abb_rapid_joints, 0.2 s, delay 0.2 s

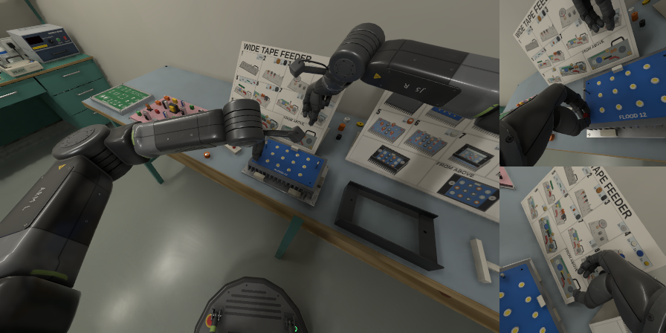R joints 115 35 -97 88 -104 72 -127, 617 -148 143, -5 -2 -100, 100 5 -5, 31, tips 15 23 124, 23 70 125, 6 70 126, -10 40 66, -21 39 59. L joints 91 23 -77 110 48 -94 75, 508 13 75, 3 1 -100, -99 10 -3, 3, tips 15 -35 124, 24 -55 125, 6 -53 125, -10 -43 56, -22 -42 51. Torso joints 194. Base. Head 4 42. Camera 150 6 452, 63 5 -77, 7 -100 -1
T_ROB_R: MoveAbsJ [114.8,34.7,-96.6,87.9,-104.2,72.2,-126.9], vmax, fine, tool0;
T_ROB_R: g_MoveTo 31.3;
T_ROB_R: Set_thumb [14.6,23.3,124.1];
T_ROB_R: Set_index [23.4,69.7,125.2];
T_ROB_R: Set_middle [5.8,69.6,125.6];
T_ROB_R: Set_ring [-10.2,40.1,65.8];
T_ROB_R: Set_little [-21.0,39.4,59.3];
T_ROB_L: MoveAbsJ [90.9,22.7,-77.4,110.4,48.3,-93.8,75.3], vmax, fine, tool0;
T_ROB_L: g_MoveTo 3.4;
T_ROB_L: Set_thumb [15.1,-35.2,124.4];
T_ROB_L: Set_index [23.6,-54.7,125.2];
T_ROB_L: Set_middle [6.1,-52.5,124.8];
T_ROB_L: Set_ring [-9.9,-42.9,56.0];
T_ROB_L: Set_little [-21.9,-41.9,50.8];
Set_torso [193.5];
Set_base [0.0,0.0,0.0];
Set_head [4.1,41.9];

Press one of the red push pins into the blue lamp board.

T_ROB_R: MoveAbsJ [114.8,34.7,-96.6,87.8,-104.2,72.2,-127.0], vmax, fine, tool0;
T_ROB_R: g_MoveTo 30.8;
T_ROB_R: Set_thumb [14.8,23.4,124.1];
T_ROB_R: Set_ring [-10.3,40.3,65.4];
T_ROB_R: Set_little [-20.8,39.5,59.1];
T_ROB_L: MoveAbsJ [90.8,23.0,-78.9,110.4,47.9,-92.6,76.1], vmax, fine, tool0;
T_ROB_L: g_MoveTo 0.0;
T_ROB_L: Set_thumb [16.1,-56.2,116.4];
T_ROB_L: Set_index [21.1,-43.2,120.8];
T_ROB_L: Set_middle [5.2,-42.1,119.7];
T_ROB_L: Set_ring [-10.1,-42.7,55.8];
T_ROB_L: Set_little [-21.5,-41.8,51.0];
Set_base [0.0,-0.3,0.0];
